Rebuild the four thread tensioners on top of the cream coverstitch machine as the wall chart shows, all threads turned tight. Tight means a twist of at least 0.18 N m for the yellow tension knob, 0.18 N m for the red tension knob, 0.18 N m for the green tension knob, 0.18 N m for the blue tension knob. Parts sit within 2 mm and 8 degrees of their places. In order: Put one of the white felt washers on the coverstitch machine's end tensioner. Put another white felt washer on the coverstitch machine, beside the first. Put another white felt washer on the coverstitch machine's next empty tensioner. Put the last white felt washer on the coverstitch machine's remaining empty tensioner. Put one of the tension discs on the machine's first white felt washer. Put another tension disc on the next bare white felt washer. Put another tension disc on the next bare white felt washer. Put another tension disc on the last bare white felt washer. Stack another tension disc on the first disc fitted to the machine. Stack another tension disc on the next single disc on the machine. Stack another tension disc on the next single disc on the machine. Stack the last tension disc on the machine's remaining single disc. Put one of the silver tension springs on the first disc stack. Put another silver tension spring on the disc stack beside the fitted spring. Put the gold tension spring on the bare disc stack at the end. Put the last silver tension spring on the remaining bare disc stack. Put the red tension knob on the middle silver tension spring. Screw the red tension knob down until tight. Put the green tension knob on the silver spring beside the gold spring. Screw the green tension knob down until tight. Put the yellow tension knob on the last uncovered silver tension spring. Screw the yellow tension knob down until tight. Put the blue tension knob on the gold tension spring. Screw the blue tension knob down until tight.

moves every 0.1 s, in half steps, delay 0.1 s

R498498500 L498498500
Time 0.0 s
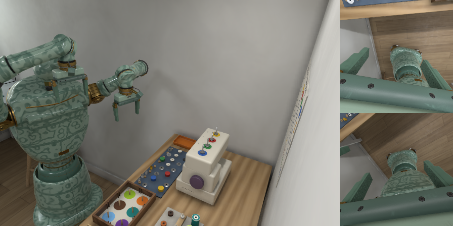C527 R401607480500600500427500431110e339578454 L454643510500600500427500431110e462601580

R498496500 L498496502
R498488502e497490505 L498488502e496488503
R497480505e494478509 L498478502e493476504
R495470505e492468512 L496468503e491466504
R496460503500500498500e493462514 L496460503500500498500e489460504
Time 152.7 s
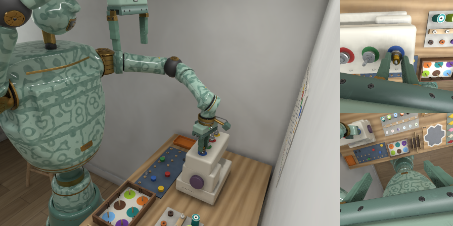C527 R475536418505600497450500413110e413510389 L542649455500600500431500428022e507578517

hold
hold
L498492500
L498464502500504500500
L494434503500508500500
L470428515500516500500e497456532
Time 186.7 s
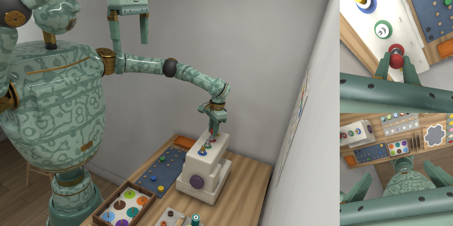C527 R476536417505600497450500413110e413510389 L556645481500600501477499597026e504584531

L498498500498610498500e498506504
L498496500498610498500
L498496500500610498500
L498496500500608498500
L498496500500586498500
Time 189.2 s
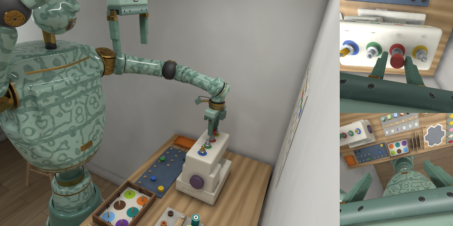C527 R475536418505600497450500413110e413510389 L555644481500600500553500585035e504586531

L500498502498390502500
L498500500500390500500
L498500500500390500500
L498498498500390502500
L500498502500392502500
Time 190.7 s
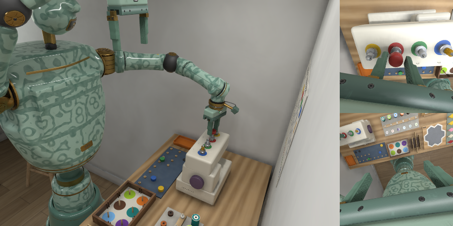C527 R475536418505600497450500413110e413510389 L556644481500600500437500422035e505577531

L498498500500390500500
L498498500500390500500
L500498502500390502500
L500498500500392502500
L500500500500390500500
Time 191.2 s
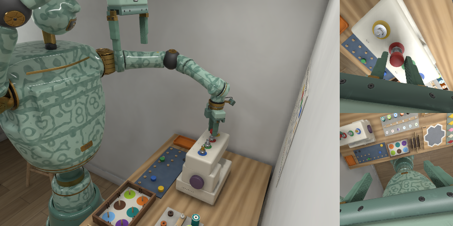C527 R475536418505600497450500413110e413510389 L556644481500600500541500409035e505572530

L498500500500390500500e500480496
L498498500500390500500
L500498500500398500500
L500498500498436500500
L498500502498474500500
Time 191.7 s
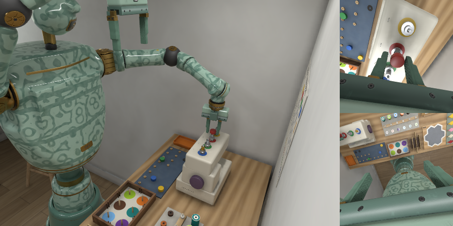C527 R475536418505600497450500413110e413510390 L556644481500600500596500474035e505569529

L498498502500496500500
hold
hold
hold
hold
L500502500
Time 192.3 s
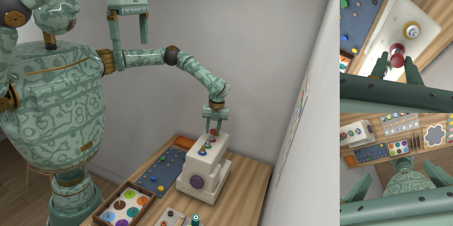C527 R476536417505600497450500413110e413510390 L555644481500600500599500485035e505568529

hold
hold
hold
L500500500500500500482
hold
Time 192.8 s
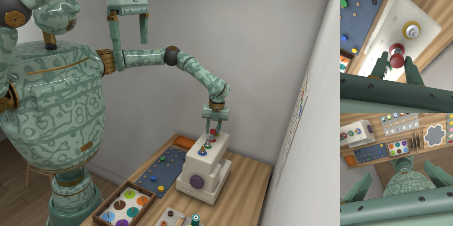C527 R476536418505600497450500413110e413510390 L556644481500600500599500484035e505569529

hold
hold
L496500502500524500500
L496500502500566500500
L496500500500598500500
L496500500500610500500
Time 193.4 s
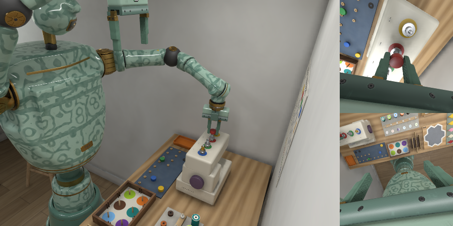C527 R476536417505600497450500413110e413510390 L556644481500600500593500464027e505570529

L496500500500612498500e500512504
L496500500500612498500
L496498500500610498500
L496498500500612498500
L496498500500612498500
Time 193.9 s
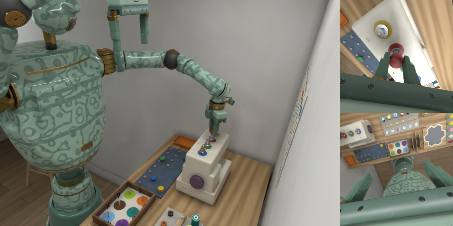C527 R476536418505600497450500413110e413510389 L556644481500600500521500402027e505574530

L496498500500612498500e497510506
L496498500500612500500
L496498500500610500500
L496498500500612498500
L496498500500612498500
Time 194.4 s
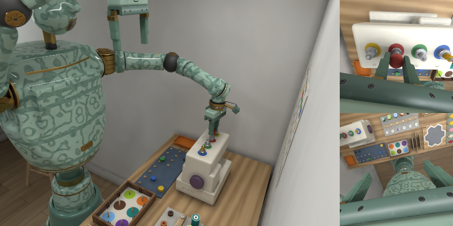C527 R476536418505600497450500413110e413510389 L556644481500600500429500430027e505577531

L496498500500612498500e498508504
L496498500500612498500
L496498500500610498500
L496498500500612498500
L496498500500612496500
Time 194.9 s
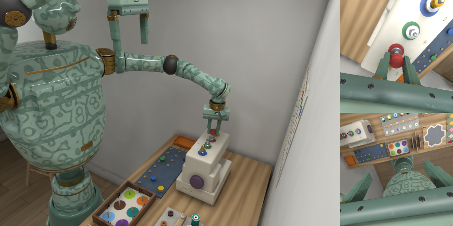C527 R476536418505600497450500413110e413510389 L556644481499600500403499523027e505580531

L498498500500610496500
L498498500498610498500e498506504
L498498500498610498500
L498498500498610498500
L498498500498612498500
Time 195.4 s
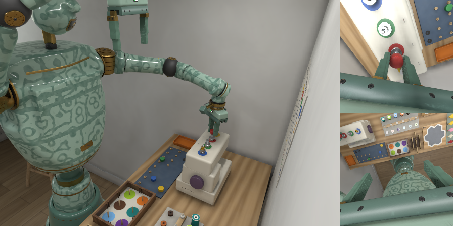C527 R476536417505600497450500413110e413510389 L556644481499600501467499594027e504583531

L498498500498612498500
L498498500498610498500
L498498500498610498500
L496498500498610498500e497506506
L496498500498586498500
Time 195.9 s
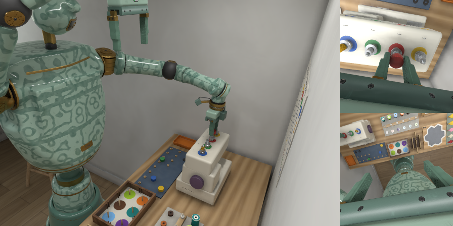C527 R476536418505600497450500413110e413510389 L556645481500600501570500571027e504587531

L496498500498542500500
L496498500500512500500
hold
hold
L496498500500500500510
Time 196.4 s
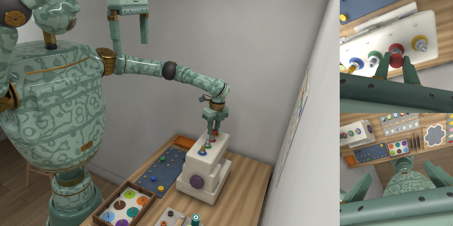C527 R476536418505600497450500413110e413510389 L556645481500600500588500548027e504587531

L496498500500500500509
hold
L500498500
L500498500500474500500
L500498500500432500500
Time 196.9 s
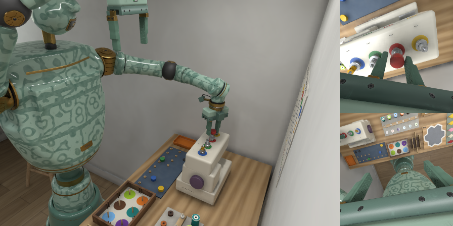C527 R475536418505600497450500413110e413510389 L556644481500600500587500549036e504587531

L500498500500402502500
L498498500498392502500
L498500500500390500500
L500500502500390500500
L500500500500390502500
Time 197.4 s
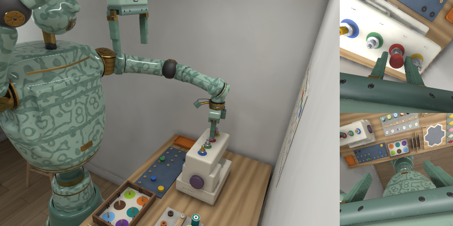C527 R476536418505600497450500413110e413510389 L556644481500600500515500599036e504585531

L498498500500390502500e502482500
L498498500500390502500
L500498502500390500500
L500500500500390500500
L498498500500392502500
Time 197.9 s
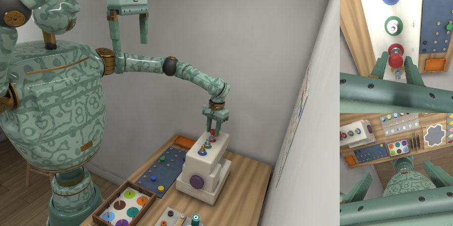C527 R476536418505600497450500413110e413510389 L556644481500600500425500566036e504582531

L498498500500390502500
L500498500500390500500
L500498500500390500500
L498500500500390502500e502482496
L498500500498390502500
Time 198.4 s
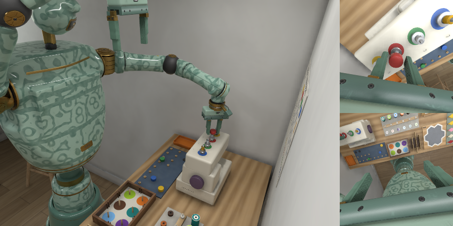C527 R476536418505600497450500413110e413510389 L556644481500600500404500471036e505579531

L500498500500390500500
L500498502500392500500
L498498500500390502500
L498498500498390502500
L498500500500392500500
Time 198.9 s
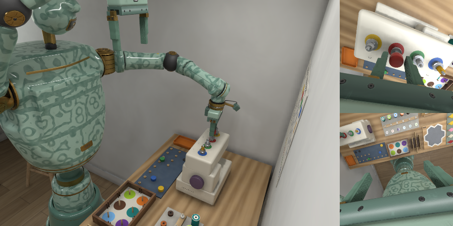C527 R476536418505600497450500413110e413510389 L556644481500600500473500404036e505576531

L500500502500390500500e500480498
L500498500500390502500
L500498500498390502500
L498498500500392500500
L498498500500392500500
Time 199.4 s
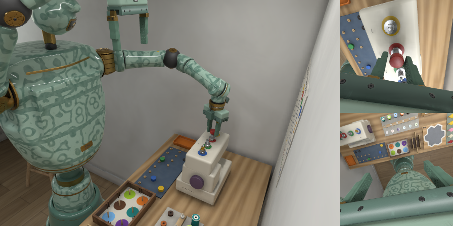C527 R476536417505600497450500413110e413510389 L556644481500600500567500425036e505572530

L498498500500390500500
L500498500500414500500
L500500500500456500500
hold
hold
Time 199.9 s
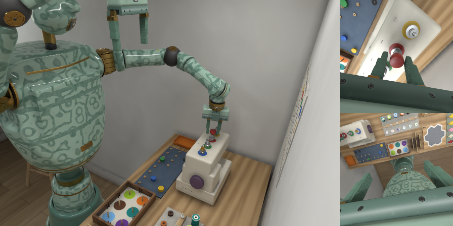C527 R476536418505600497450500413110e413510389 L556644481500600500599500486036e505569529

L498498502
hold
hold
L500500500500500500481
hold
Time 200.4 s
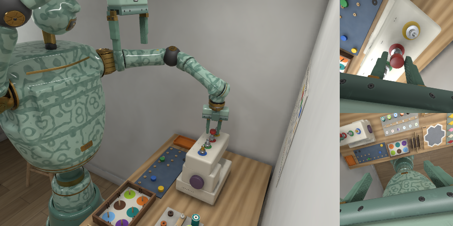C527 R476536418505600497450500413110e413510389 L556644481500600500599500485036e505569529

hold
L496498500
L496498500500524500500
L496498498500566500500
L496498498500596500500e500510502
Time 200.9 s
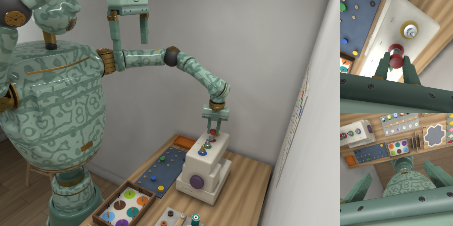C527 R476536418505600497450500413110e413510389 L556644481500600500596500473027e505569529

L496498498500608500500
L496498500500610500500
L496498500500610500500
L494498499500610498500
L494498499500610498500e502508500
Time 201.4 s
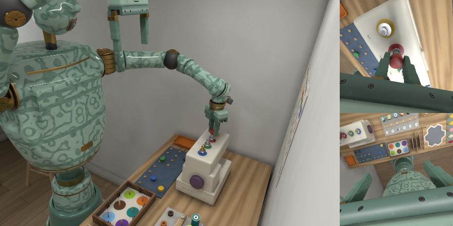C527 R476536418505600497450500413110e413510389 L556644481500600500533500406027e505573530

L494498499500610498500
L494498499500610500500
L494498499502610500500
L494498501502608498500
L494498501502608498500
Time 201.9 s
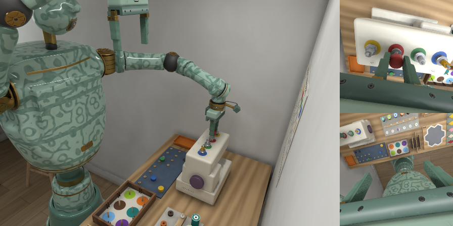C527 R476536418505600497450500413110e413510389 L556645481500600500439500421027e505576531

L496498502502608498500
L496498502502610498500e498506502
L496498502502610498500
L496498502500608498500
L496498502500610498500
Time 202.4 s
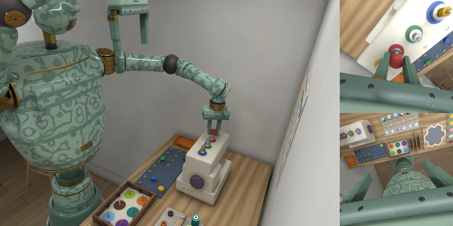C527 R476536417505600497450500413110e413510389 L556645481500600500400500507027e505579531

L498498502500610496500
L498496502500608496500
L498496502500608496500
L498496502500610498500e498506504
L498496500498610498500
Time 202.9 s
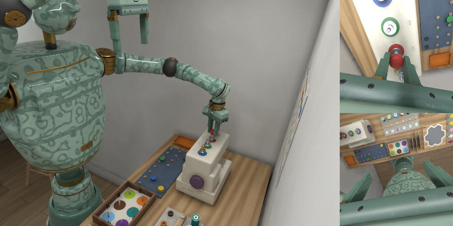C527 R476536417505600497450500413110e413510389 L556645481499600500451499587027e504583531

L498496500498608498500
L500496500498596498500
L500496500498578498500
L498496500498550498500
L498496500498524500500
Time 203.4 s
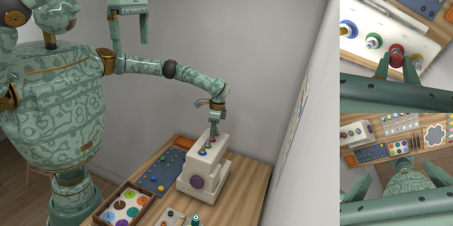C527 R476536418505600497450500413110e413510389 L556645481500600500531500595027e504586531

L498496500500508500500
hold
hold
L498496500500522498500
L498496498500538498500
L498496498500530500500
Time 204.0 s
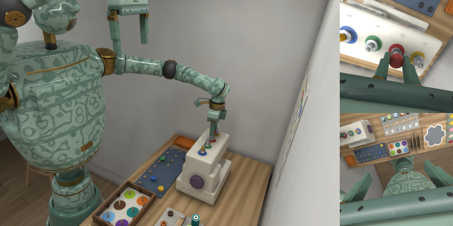C527 R476536418505600497450500413110e413510389 L556645481500600500541500591027e504586531

hold
hold
L498498498500502500510
L498498500500502500509
L498498500
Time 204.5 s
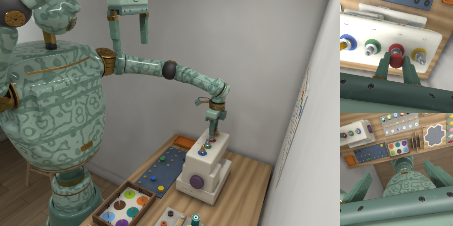C527 R476536418505600497450500413110e413510389 L556645481500600500552500586035e504587531

hold
L498494502
L496468504500498500500
L487444507500492500500
L464448518500482500500e490466543
